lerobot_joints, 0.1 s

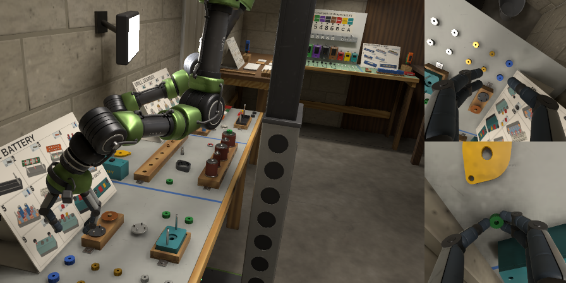R joints -32 21 50 -40 -49 -109, 552 16 16, 0 0 -100, -96 29 0, 15, tips 0 -16 145, 12 16 146, -12 16 146. L joints 70 2 98 28 -72 133, 279 620 152, 0 0 -100, 91 42 0, 43, tips 0 30 145, 12 -29 146, -12 -29 147. Torso joints 836. Base. Camera -156 1234 648, 20 -91 -36, -97 -25 8
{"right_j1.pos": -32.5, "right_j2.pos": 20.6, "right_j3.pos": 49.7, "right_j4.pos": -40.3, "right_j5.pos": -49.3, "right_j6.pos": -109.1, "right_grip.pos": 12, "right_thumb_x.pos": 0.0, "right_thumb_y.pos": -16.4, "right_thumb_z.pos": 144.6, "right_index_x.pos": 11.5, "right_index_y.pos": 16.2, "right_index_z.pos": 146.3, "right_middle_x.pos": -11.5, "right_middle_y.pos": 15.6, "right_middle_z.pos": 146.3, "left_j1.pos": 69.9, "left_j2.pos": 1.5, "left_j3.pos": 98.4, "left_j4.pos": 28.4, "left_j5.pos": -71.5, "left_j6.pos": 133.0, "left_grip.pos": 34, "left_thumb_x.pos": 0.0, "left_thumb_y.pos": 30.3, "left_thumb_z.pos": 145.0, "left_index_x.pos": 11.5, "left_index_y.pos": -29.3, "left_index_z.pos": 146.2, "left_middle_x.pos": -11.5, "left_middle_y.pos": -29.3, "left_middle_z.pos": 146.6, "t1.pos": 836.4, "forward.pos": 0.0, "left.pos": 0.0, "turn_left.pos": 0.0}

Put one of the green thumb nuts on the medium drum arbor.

{"right_j1.pos": -32.4, "right_j2.pos": 20.0, "right_j3.pos": 51.6, "right_j4.pos": -39.7, "right_j5.pos": -50.3, "right_j6.pos": -110.2, "right_grip.pos": 0, "right_thumb_x.pos": 0.0, "right_thumb_y.pos": -1.5, "right_thumb_z.pos": 138.5, "right_index_x.pos": 11.5, "right_index_y.pos": 3.8, "right_index_z.pos": 141.6, "right_middle_x.pos": -11.5, "right_middle_y.pos": 4.1, "right_middle_z.pos": 141.7, "left_j1.pos": 69.9, "left_j2.pos": 1.5, "left_j3.pos": 98.5, "left_j4.pos": 28.4, "left_j5.pos": -71.6, "left_j6.pos": 133.0, "left_grip.pos": 34, "left_thumb_x.pos": 0.0, "left_thumb_y.pos": 30.3, "left_thumb_z.pos": 145.0, "left_index_x.pos": 11.5, "left_index_y.pos": -29.1, "left_index_z.pos": 146.2, "left_middle_x.pos": -11.5, "left_middle_y.pos": -28.6, "left_middle_z.pos": 146.5, "t1.pos": 836.2, "forward.pos": 0.2, "left.pos": 0.2, "turn_left.pos": 0.0}
